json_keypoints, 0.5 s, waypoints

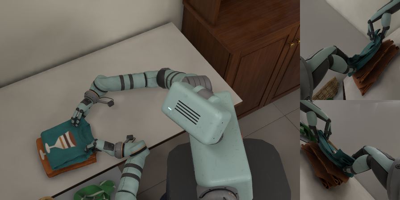R 569 -261 68, 44 61 -65, 37 54 76, 5, tips 12 26 106, 17 44 106, 3 45 106. L 514 -140 66, 76 -11 -64, -64 9 -77, 3, tips 11 -28 106, 15 -44 106, 3 -44 107. Base. Camera 329 569 1331, -5 -60 -80, -100 7 1
{"right": {"points": [515.8, -335.1, 146.5, 564.1, -268.2, 58.5, 573.5, -254.7, 77.5], "thumb": [12.5, 26.5, 105.8], "index": [16.9, 43.7, 105.9], "middle": [3.4, 44.8, 106.3]}, "left": {"points": [422.6, -126.9, 143.2, 506.2, -138.9, 57.2, 521.1, -140.9, 75.1], "thumb": [11.3, -28.0, 105.7], "index": [14.9, -44.1, 105.8], "middle": [2.5, -44.1, 106.6]}, "base": [0.0, 0.0, 0.000]}

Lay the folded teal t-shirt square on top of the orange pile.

{"right": {"points": [518.9, -332.9, 146.5, 568.2, -264.5, 60.5, 575.7, -253.8, 75.6], "thumb": [14.1, 45.5, 99.9], "index": [16.5, 30.7, 100.7], "middle": [3.8, 38.4, 103.0]}, "left": {"points": [424.9, -125.8, 142.3, 509.8, -137.5, 57.8, 522.5, -139.2, 73.1], "thumb": [13.9, -47.1, 99.7], "index": [16.2, -31.2, 101.0], "middle": [3.5, -37.5, 103.1]}, "base": [0.2, -0.2, 0.000]}
